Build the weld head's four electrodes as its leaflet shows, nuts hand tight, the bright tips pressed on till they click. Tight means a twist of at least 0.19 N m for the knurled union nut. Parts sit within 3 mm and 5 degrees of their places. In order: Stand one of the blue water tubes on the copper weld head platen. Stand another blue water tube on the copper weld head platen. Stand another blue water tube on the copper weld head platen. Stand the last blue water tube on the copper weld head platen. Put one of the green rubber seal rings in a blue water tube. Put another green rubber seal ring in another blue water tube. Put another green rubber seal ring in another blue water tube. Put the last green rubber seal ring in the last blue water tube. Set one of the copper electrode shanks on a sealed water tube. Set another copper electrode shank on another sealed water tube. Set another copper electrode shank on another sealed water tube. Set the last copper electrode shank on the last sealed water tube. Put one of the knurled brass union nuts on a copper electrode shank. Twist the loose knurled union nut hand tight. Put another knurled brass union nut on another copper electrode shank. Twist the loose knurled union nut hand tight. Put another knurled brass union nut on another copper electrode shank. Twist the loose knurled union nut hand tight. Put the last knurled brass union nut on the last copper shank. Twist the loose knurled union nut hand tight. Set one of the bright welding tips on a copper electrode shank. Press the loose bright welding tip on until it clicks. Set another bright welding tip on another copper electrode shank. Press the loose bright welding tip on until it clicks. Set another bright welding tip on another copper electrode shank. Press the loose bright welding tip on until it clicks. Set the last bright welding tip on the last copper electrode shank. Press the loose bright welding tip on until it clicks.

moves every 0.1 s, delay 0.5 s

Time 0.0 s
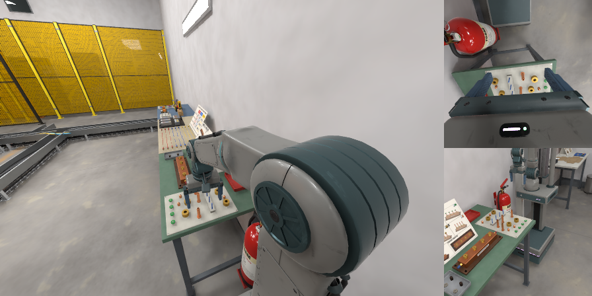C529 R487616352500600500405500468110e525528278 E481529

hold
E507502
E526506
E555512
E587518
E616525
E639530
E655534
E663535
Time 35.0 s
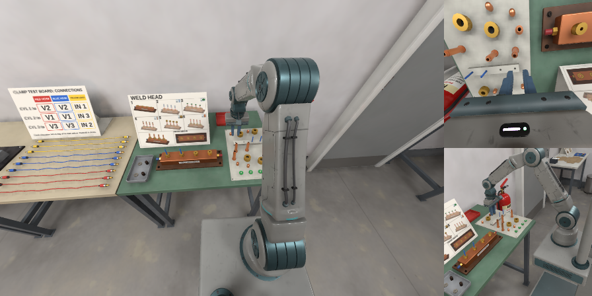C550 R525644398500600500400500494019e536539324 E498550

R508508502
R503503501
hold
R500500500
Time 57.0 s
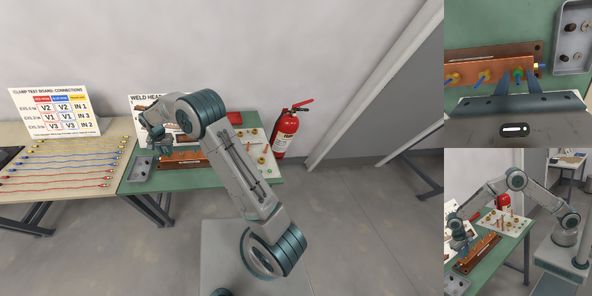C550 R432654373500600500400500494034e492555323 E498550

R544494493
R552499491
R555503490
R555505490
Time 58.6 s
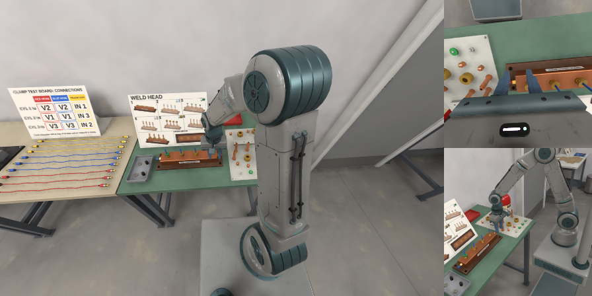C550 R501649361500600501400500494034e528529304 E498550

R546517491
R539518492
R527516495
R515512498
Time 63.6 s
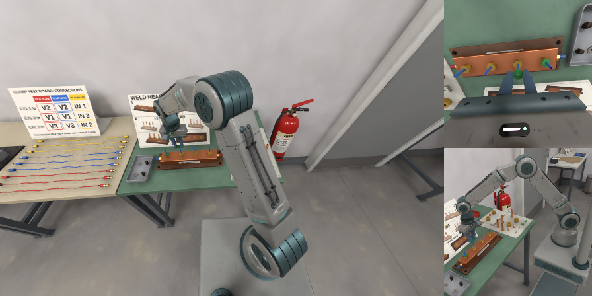C550 R450643375500600500400500494021e504543318 E498550

R500506500
R500505500
hold
hold
hold
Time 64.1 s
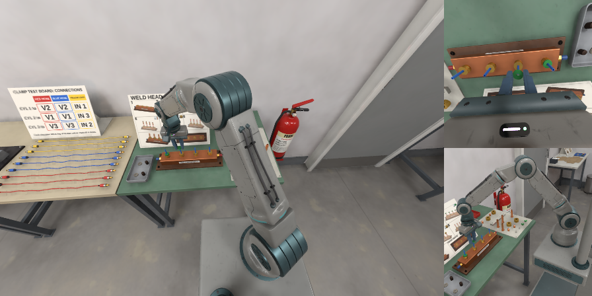C550 R451645375500600500400500494021e504544319 E498550

hold
R500510500
R501518500
R500519500
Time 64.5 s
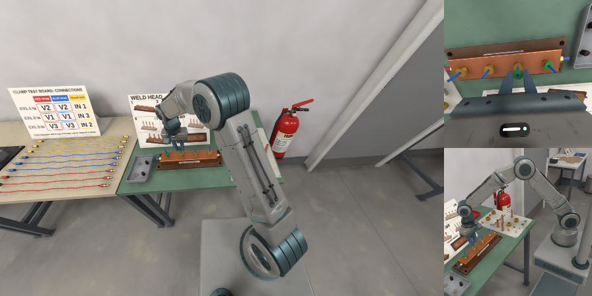C550 R451648375500600500400500494021e503545320 E498550

R500513500
R500507500
R500503500500500501513
hold
R501500500500500500500
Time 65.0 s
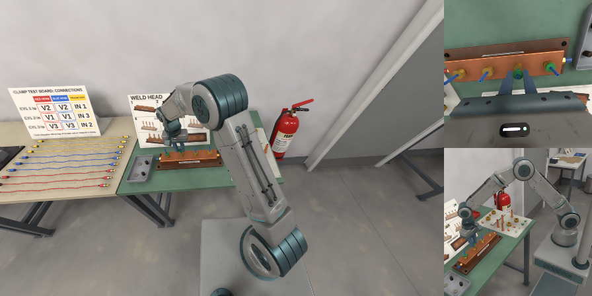C550 R451651375500600500400500494021e502546321 E498550

hold
R500499500
R500492500
R500483500
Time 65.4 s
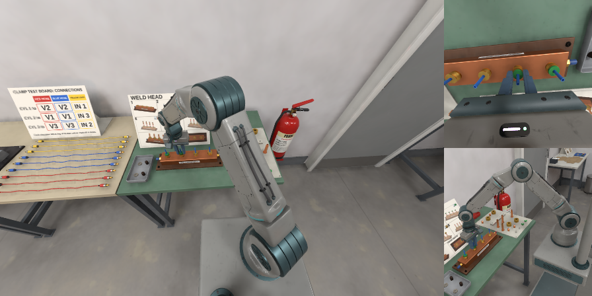C550 R451655375500600500400500494028e501548322 E498550

R500473500
R502467500
R513473497
R527484495
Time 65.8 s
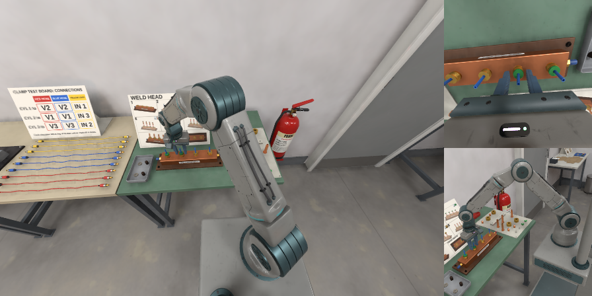C550 R451654375500600500400500494034e502547322 E498550

R540494493
R548499491
R552503490
R553505490
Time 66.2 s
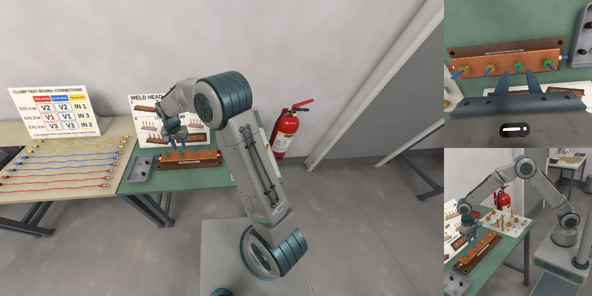C550 R453642374500600500400500494034e506542318 E498550

R552507490
R552508489
R552508489
R551509490
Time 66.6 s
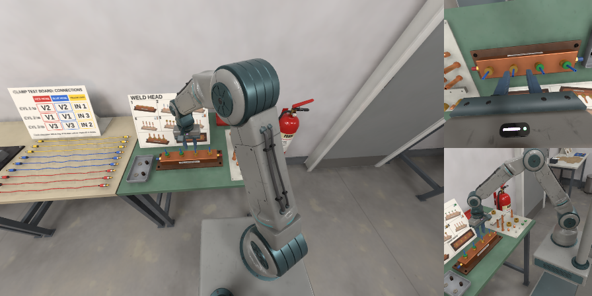C550 R472641371499600501400499494034e516535312 E498550

R551510491
R552511490
R551511490
R551512490
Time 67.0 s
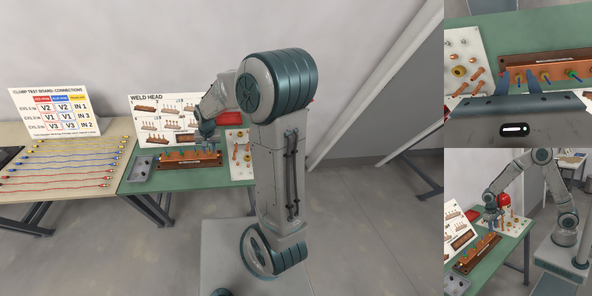C550 R491644367499600501400500494034e523531307 E498550

R551513490
R550514490
R550515491
R549517491
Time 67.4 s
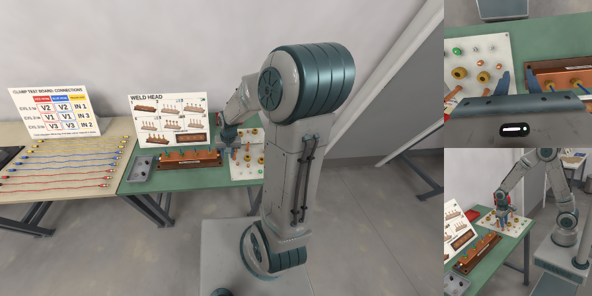C550 R513649362500600500400500494034e531528303 E498550

R544518491
R537517492
R524515495
R512511498
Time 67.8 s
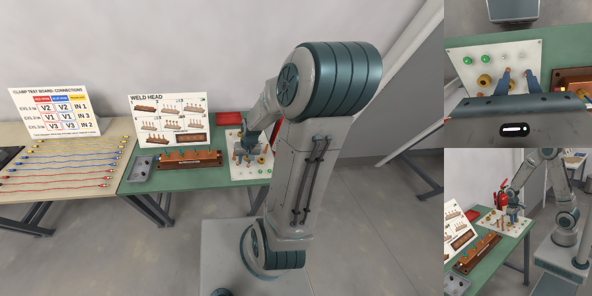C550 R535655358500600500400500494034e538527303 E498550

R504506499
hold
hold
R500500500
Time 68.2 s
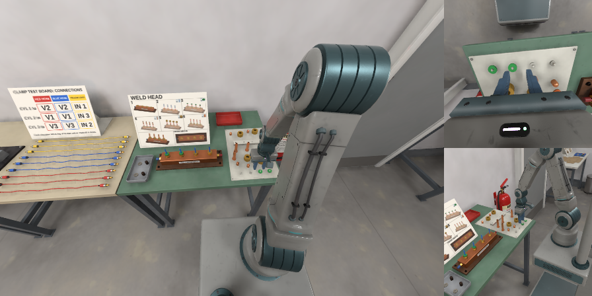C550 R553663354500600500400500494034e546530308 E498550

R500502500
R500508500
R500514501
R500513501
R500506500
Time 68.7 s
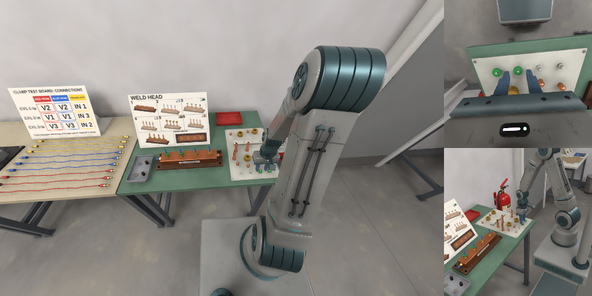C550 R554664354500600500400500494034e547530309 E498550

hold
R500500500
R500500501500500500466
R500500500
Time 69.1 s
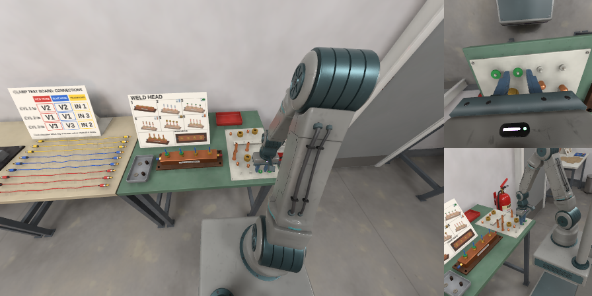C550 R554668354500600500400500494034e547532312 E498550

hold
hold
R500498500
R500491500
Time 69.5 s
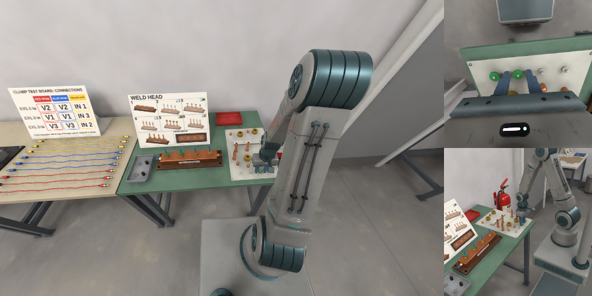C550 R554669354500600500400500494034e547533314 E498550

R499483500
R492477502
R482475505
R467476509
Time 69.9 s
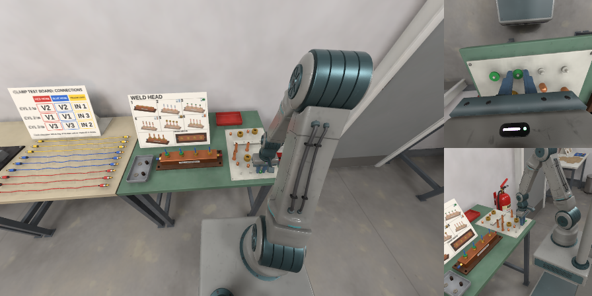C550 R554669354500600500400500494021e547533313 E498550

R455478512
R449480513
R448482513
R447484513
